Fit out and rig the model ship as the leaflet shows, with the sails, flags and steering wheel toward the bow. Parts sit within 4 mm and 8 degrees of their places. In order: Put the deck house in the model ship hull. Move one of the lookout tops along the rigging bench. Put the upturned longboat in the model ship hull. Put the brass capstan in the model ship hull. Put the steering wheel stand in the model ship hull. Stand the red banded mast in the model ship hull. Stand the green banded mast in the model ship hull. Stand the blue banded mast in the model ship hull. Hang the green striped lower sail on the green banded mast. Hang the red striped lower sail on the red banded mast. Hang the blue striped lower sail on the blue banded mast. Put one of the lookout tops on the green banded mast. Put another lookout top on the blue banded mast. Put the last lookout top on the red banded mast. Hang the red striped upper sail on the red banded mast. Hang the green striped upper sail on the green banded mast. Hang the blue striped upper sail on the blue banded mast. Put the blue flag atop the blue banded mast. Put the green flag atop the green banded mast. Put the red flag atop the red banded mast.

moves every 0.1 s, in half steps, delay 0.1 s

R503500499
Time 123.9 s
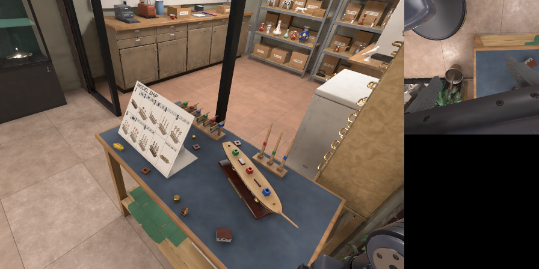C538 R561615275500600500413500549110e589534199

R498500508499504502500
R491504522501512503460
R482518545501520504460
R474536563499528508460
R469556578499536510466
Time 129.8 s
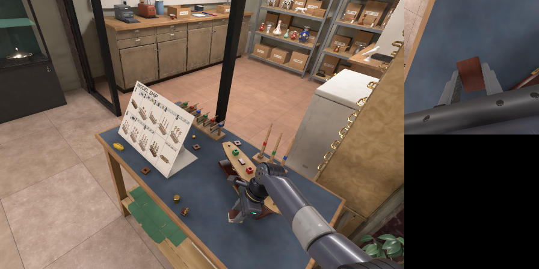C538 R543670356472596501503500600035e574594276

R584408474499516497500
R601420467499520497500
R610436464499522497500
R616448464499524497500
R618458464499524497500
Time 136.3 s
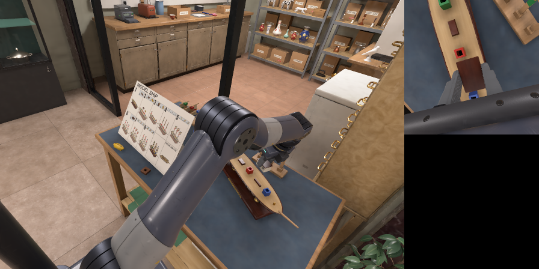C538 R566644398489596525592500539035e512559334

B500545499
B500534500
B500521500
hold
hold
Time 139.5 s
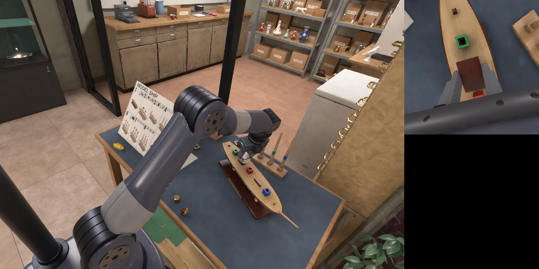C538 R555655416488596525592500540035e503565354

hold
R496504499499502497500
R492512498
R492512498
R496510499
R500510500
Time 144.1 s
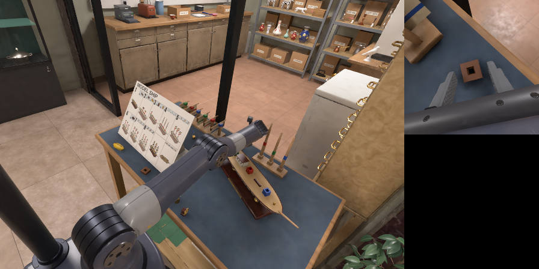C538 R561683471484582555596500528049e514618379

R500498500500500500460
R501498498500500500465
hold
R499498497
hold
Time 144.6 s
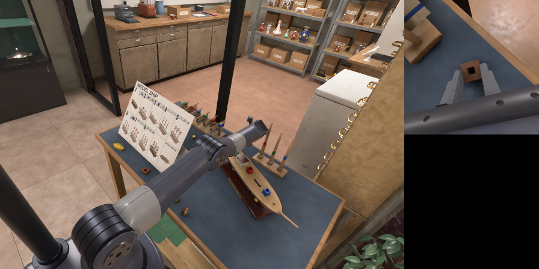C538 R561683471484582555596500528031e514618379

hold
R499478497
R499454497
R494422492
R487404481500498500500
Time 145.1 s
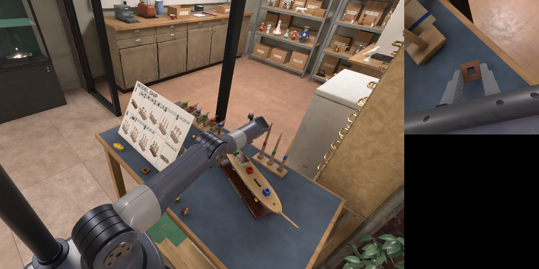C538 R561677471484582555596500528031e514615378

R477390466
R466392449499496502500
R453404430499496502500
R444422417500494500500
R436442404500494500500
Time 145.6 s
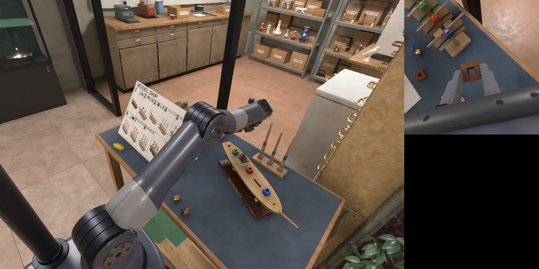C538 R552650458483582555595500531031e507584370

R432466399497494501500
R426488395497492501500
R426510395500492500500
R432534399500494500500
R435554406499494502500
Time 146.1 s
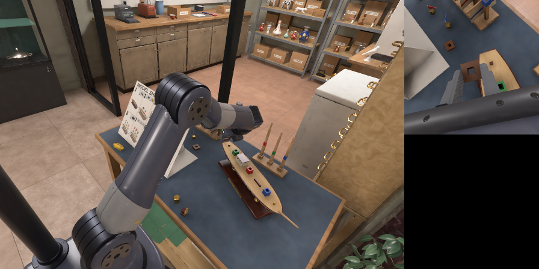C538 R533646431480582554593499536031e493557351

R444578419497494501500
R454596433
R469600452500498500500
R482596471500498500500
R490574484
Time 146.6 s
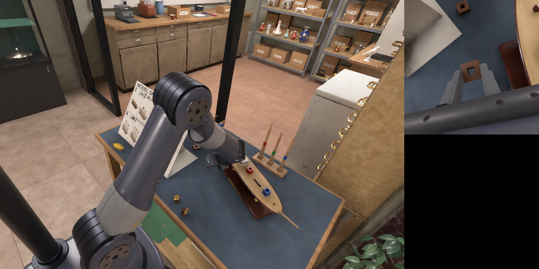C538 R521669413478582553592500539031e493555347

R496550492
R499524497
hold
hold
hold
hold
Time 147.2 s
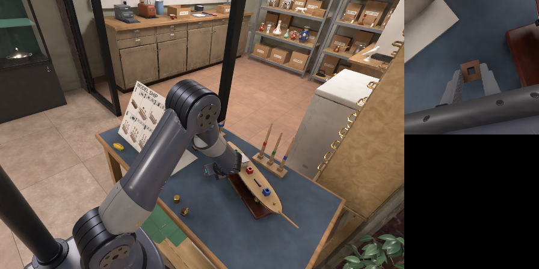C538 R520678412478582552592500540031e499560352

hold
hold
R500498500
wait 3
R501510498498500499500
R499520497496500499500
R499520497496500499500
R499516497
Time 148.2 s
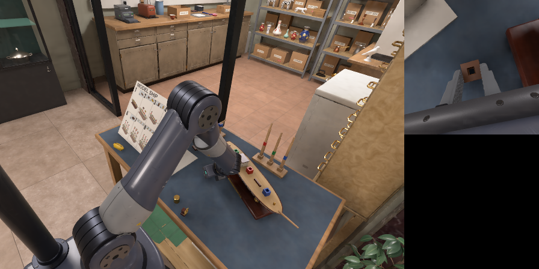C538 R520681412478583551592500540031e499562353

R499512497
R500510500
R500508500
R500510500
hold
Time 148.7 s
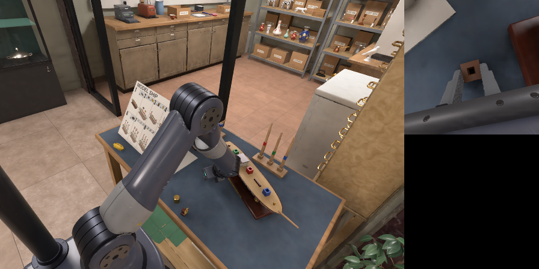C538 R520684412478583551592500540031e501563354

hold
R498510499498500499517
hold
hold
hold
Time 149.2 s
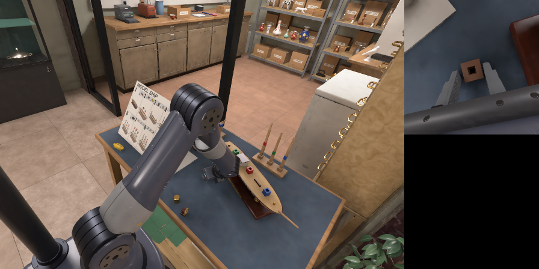C538 R519684412478584550592500540045e501564354

hold
hold
R502492501
R504472501
R501440498
R495410496
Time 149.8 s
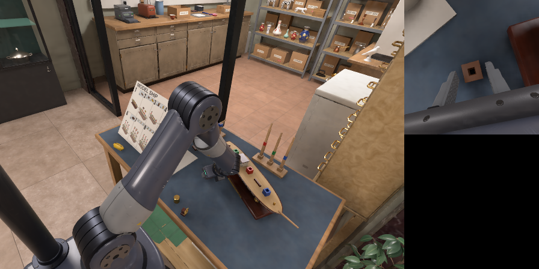C538 R520680412478584550592500540048e500562354

R481394494499498497500
R463386490497494495500
R439392487495492494500
R416408488494488494500
R396430490492486491500
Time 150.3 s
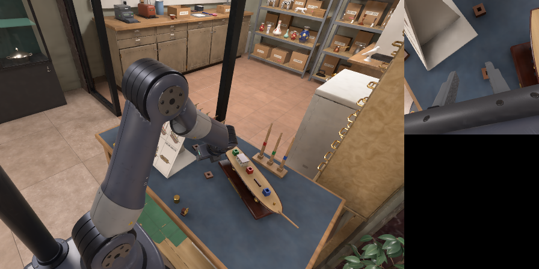C538 R510653410479586547590497544048e481547341

R382452494490484491500
R374474500488482490500
R374492508488480490500
R375506517490480491500
R374518525490482491500
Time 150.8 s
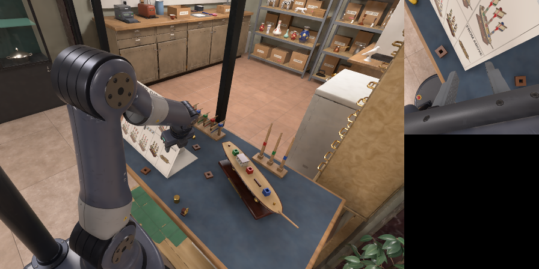C538 R477644410482592536581494558048e461539330

R380526535490482493500
R384534543490482493500
R387538550490482493500
R390542555489482494500
R397546562489482494500
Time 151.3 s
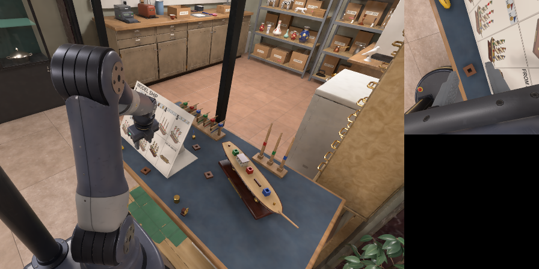C538 R446652421485596523570493572048e454542341

R402550565491482495500
R405554568490484497500
R410556572490484497500
R419556571492486498500
R431554564494488498500
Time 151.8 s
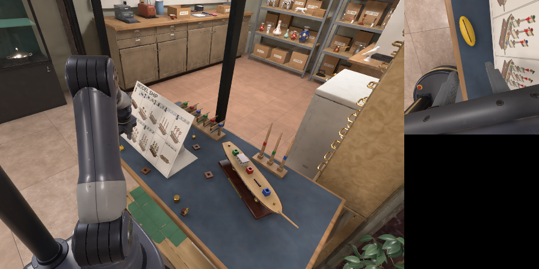C538 R420666439487599512557498582048e442555366

R448546553494490498500
R466536535496492499500
R484524518
R494510506
hold
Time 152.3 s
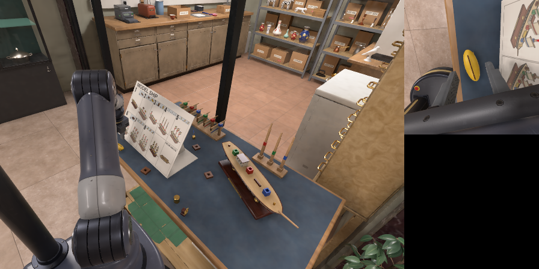C538 R409676450488599507552500586048e434569380

R501498498
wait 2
R501518498
R501538498
R499542497
R501530498
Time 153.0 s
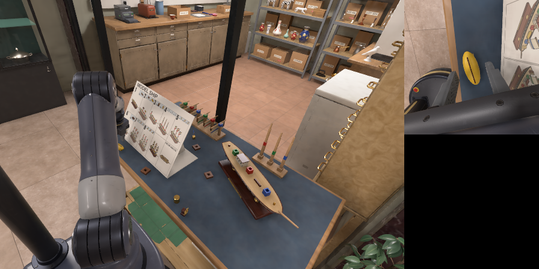C538 R409680450488599507552500586048e434571381

R501514496
hold
R501498498
R500498500500500500460
R500498500500500500460
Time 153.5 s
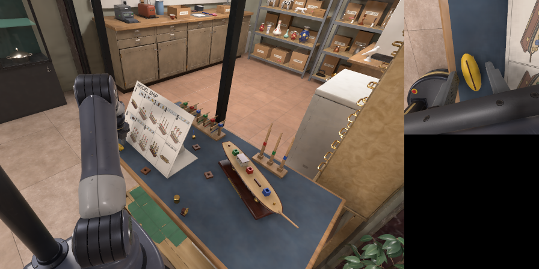C538 R409684450488599507552500586047e433573383

R501498498500500500460
R501498498500500500466
hold
hold
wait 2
R503480497
